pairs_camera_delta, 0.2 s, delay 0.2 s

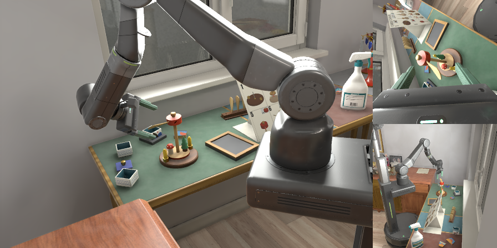R -112 -7 1079, 70 27 66, -2 93 -36, 92. Base. Camera 645, -9 -90 -43

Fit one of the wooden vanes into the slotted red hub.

position x=+4 y=-10 z=+5 rotation rx=-6.7 ry=+1.1 rz=+15.1 grip=+1 | base forward=+0 left=+0 turn_left=+0.0
